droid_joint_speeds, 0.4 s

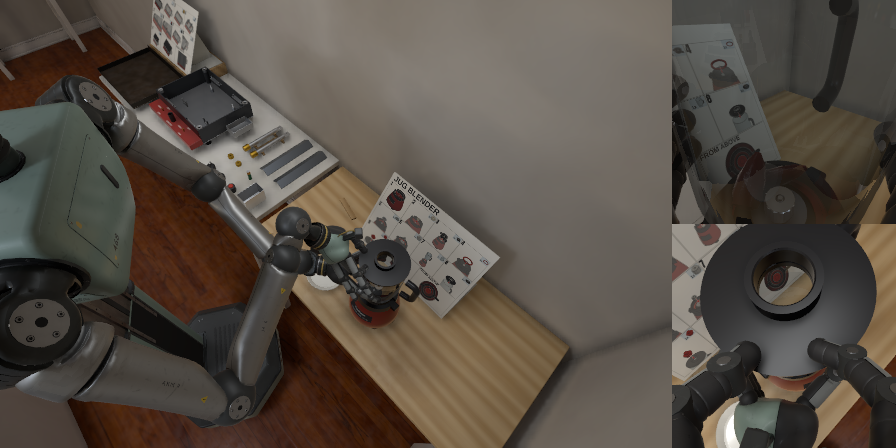R joints 33 20 -51 110 2 -95 152, 613 -79 348, 67 -14 -72, -23 -97 -3, 30, tips 0 -25 145, 23 103 129, 0 23 145, -23 102 129. L joints 28 7 -73 64 39 -2 125, 665 -92 236, 91 -42 0, -42 -91 -2, 119, tips 0 71 145, 23 -67 146, 0 -66 147, -23 -65 146. Torso joints 928. Base. Camera 453 -448 1131, 13 52 -84, 97 -23 0

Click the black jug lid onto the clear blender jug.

[0.00, 0.01, -0.01, -0.02, 0.01, 0.03, 0.01, 0.79, 0.000, 0.004, 0.001, 0.000, 0.000, 0.000, 0.000, -0.005, 0.004, 0.000, 0.000, 0.000, 0.00, 0.00, 0.00, 0.00, 0.00, 0.00, 0.00, 0.17, 0.000, 0.000, 0.000, 0.000, 0.000, 0.000, 0.000, 0.000, 0.000, 0.000, 0.000, 0.000, -0.001, 0.000, 0.000, 0.000]
